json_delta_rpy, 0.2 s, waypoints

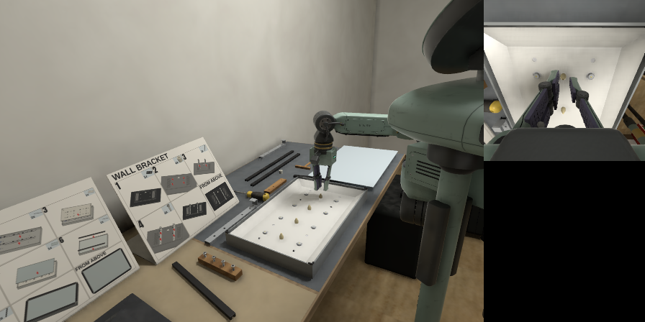R 626 16 68, 2 2 -100, -86 -51 -2, 18. Base. Camera -188 630 548, 88 -33 -34, -38 -92 -9

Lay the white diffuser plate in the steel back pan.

{"arm": {"position": {"x": 15.0, "y": -129.4, "z": 41.8}, "rotation": {"roll": 13.1, "pitch": -21.4, "yaw": -2.6}, "grip": 0.11}, "base": {"forward": 0.3, "left": 0.5, "turn_left": 0.0}}
